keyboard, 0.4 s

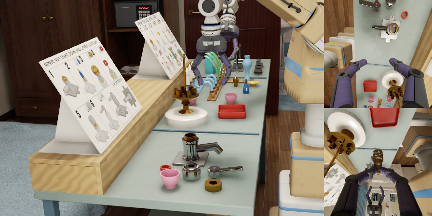R 224 347 1681, -14 82 -56, 97 0 -25, 1, tips 0 -8 145, 0 9 146. L 141 352 1379, 0 100 0, -100 0 9, 54, tips 0 36 146, 0 -35 147. Base. Camera 589, -2 30 95, 100 5 0

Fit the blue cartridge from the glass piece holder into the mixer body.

R> d1 w1 x1 L> d1 w1 B -1 -105 0.0
